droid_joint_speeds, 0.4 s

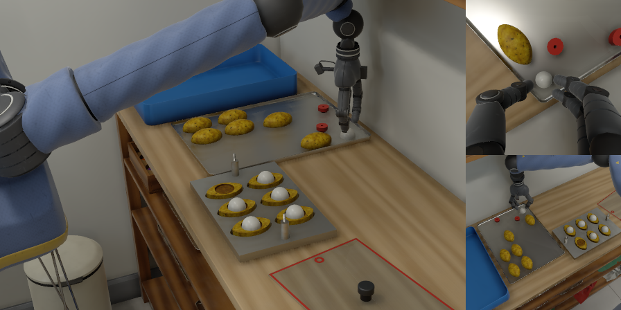R joints 111 15 -122 69 -73 28 101, 955 -118 55, 0 0 -100, 75 66 0, 36, tips 0 -30 177, 15 28 178, -15 28 178. Torso joints 536. Base. Camera -161 -1623 958, 40 79 -47, 87 -48 -6

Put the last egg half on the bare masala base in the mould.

[-0.07, 0.01, 0.01, 0.01, 0.04, -0.06, 0.02, 0.76, 0.000, 0.000, 0.000, 0.000, 0.000, 0.000, 0.000, 0.000, 0.000, 0.000, 0.000, 0.000, 0.000]
